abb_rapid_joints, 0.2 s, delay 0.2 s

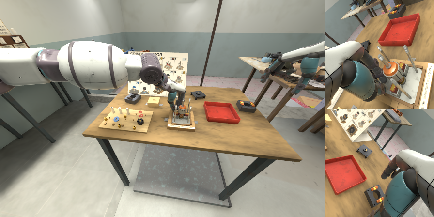R joints -14 104 65 100 105 -64 -6, 725 -450 220, 0 1 -100, 87 49 0, 63, tips 21 1 153, 21 114 155, 9 55 93. L joints 138 39 -100 112 78 -48 31, 727 -26 74, 3 -4 -100, -66 75 -4, 1, tips 21 -46 153, 34 -66 155, 9 -69 155. Torso joints 277. Base. Head 4 38. Camera 265 6 419, 79 6 -61, 7 -100 0
T_ROB_R: MoveAbsJ [-14.2,104.2,64.8,100.5,105.3,-64.3,-5.7], vmax, fine, tool0;
T_ROB_R: g_MoveTo 63.2;
T_ROB_R: Set_thumb [21.1,0.9,153.2];
T_ROB_R: Set_index [21.0,114.4,154.6];
T_ROB_R: Set_middle [8.5,54.7,92.7];
T_ROB_L: MoveAbsJ [137.5,39.3,-100.4,111.8,77.7,-48.2,31.2], vmax, fine, tool0;
T_ROB_L: g_MoveTo 0.9;
T_ROB_L: Set_thumb [21.0,-46.5,153.1];
T_ROB_L: Set_index [33.6,-66.5,154.8];
T_ROB_L: Set_middle [9.5,-69.0,154.6];
Set_torso [277.2];
Set_base [0.0,0.0,0.0];
Set_head [4.3,37.9];

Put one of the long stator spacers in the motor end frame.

T_ROB_R: g_MoveTo 62.8;
T_ROB_R: Set_thumb [21.1,1.2,153.2];
T_ROB_R: Set_index [21.1,114.2,154.6];
T_ROB_R: Set_middle [8.6,54.3,92.2];
T_ROB_L: MoveAbsJ [137.3,39.4,-100.4,112.0,77.4,-48.1,31.5], vmax, fine, tool0;
T_ROB_L: g_MoveTo 15.7;
T_ROB_L: Set_thumb [21.2,-39.3,153.1];
T_ROB_L: Set_index [33.8,-76.2,154.6];
T_ROB_L: Set_middle [9.3,-75.1,154.7];
Set_base [0.0,-0.1,0.0];
